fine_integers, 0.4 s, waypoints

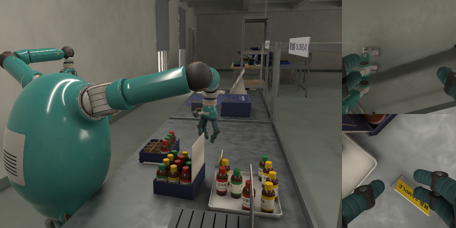R 453 -373 155, -1 1 -100, 29 96 1, 33, tips 0 -26 145, 12 25 146, -12 25 146. L 296 483 287, 0 0 -100, 100 9 -1, 90, tips 0 54 146, 12 -53 147, -12 -53 147. Base. Camera -538 -1036 558, 72 65 -24, 66 -75 -2
45274,-37293,15483,-4610,-30972,-184,3330,0,-2569,14498,1151,2486,14605,-1152,2455,14628,29577,48315,28683,-21168,-23179,73,9009,0,5437,14563,1152,-5269,14686,-1151,-5294,14673,0,0,0

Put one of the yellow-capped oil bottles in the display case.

41906,-51532,15628,-4596,-30969,24,3354,0,-2581,14495,1151,2495,14599,-1152,2434,14620,29570,48308,28698,-21164,-23176,64,9009,0,5437,14563,1151,-5269,14686,-1152,-5295,14673,12,19,-1
